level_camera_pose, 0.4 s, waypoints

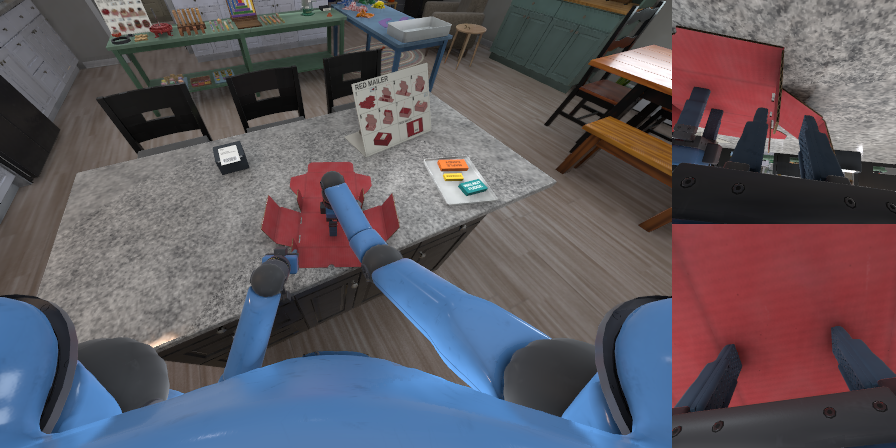R -12 737 523, 0 100 0, 2 0 -100, 93. L -157 660 341, -1 74 67, -100 0 -1, 34. Base. Head 0 55. Camera 1758, 0 82 58, 100 0 0
R497684381500600500502500400093 L461665335499574567400500499034 B500500500 E500500

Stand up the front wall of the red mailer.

R497687381500600500501500400094 L462668338499574567400500499034
